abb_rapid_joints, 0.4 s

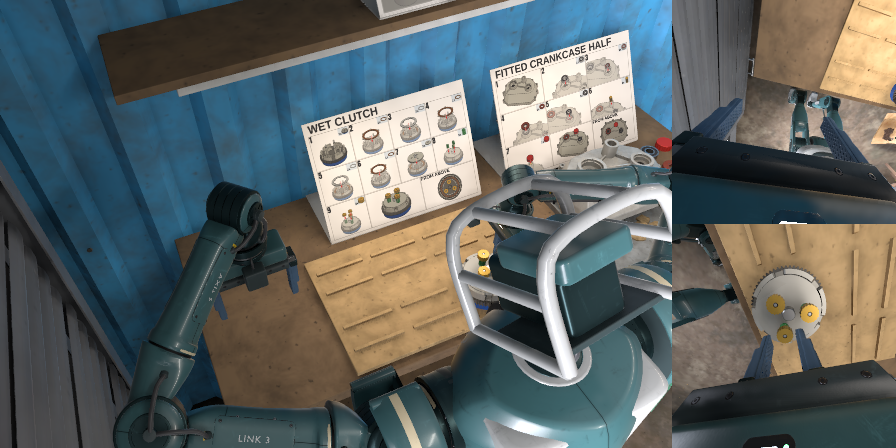R joints 91 56 -88 122 -88 92 159, 379 -206 125, 1 0 -100, 100 -5 1, 33. L joints 135 68 -98 111 -60 115 -131, 336 319 338, 0 -1 -100, 0 -100 1, 110. Torso joints 392. Base. Camera -271 389 1126, 65 -23 -73, -39 -92 -6
T_ROB_R: MoveAbsJ [91.4,55.6,-88.4,122.4,-88.1,91.8,159.5], vmax, fine, tool0;
T_ROB_R: g_MoveTo 32.5;
T_ROB_L: MoveAbsJ [135.3,68.4,-97.9,111.3,-60.3,114.6,-131.4], vmax, fine, tool0;
T_ROB_L: g_MoveTo 110.0;
Set_torso [392.0];
Set_base [0.0,0.0,0.0];

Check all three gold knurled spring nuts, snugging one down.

T_ROB_R: MoveAbsJ [92.0,50.4,-87.7,121.1,-86.9,92.8,123.6], vmax, fine, tool0;
T_ROB_L: MoveAbsJ [135.6,68.0,-97.8,110.8,-60.0,115.0,-131.4], vmax, fine, tool0;
Set_torso [388.3];
